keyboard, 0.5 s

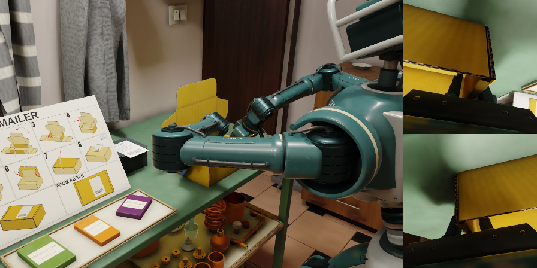R 126 568 1224, -38 87 32, -64 1 -77, 30. L -32 568 1068, -39 86 32, -65 -1 -76, 29. Base. Camera 1359, 1 38 92, 100 -2 0

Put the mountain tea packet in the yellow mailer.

R> d10 r79 w3 k7 q4 l11 L> d9 r82 s25 k9 l11 z4
